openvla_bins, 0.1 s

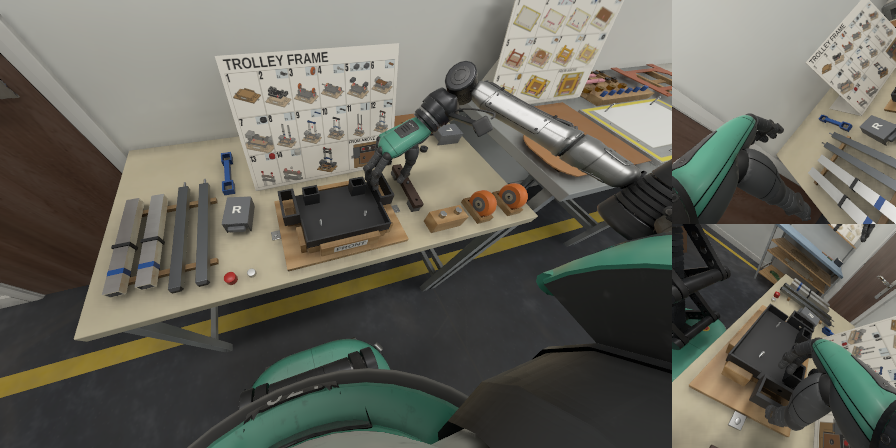R 122 -103 528, -8 63 77, -95 19 -25, 54, tips 15 12 125, 23 81 125, 6 81 125, -10 40 66, -21 39 59. L -441 -82 245, -1 32 95, -15 94 -32, 96, tips 15 12 123, 21 -106 124, 4 -106 125, -13 -107 122, -28 -104 102. Base. Head -17 47. Camera 1243, 5 -55 -83

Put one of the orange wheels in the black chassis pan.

128 128 128 128 128 128 144 128 128 128 128 128 128 128 128 128 128 128 128 128 128 128 128 128 128 128 128 128 255 128 128 128 128 128 128 128 128 128 128 128 128 128 128 128 128 128 128 128 128
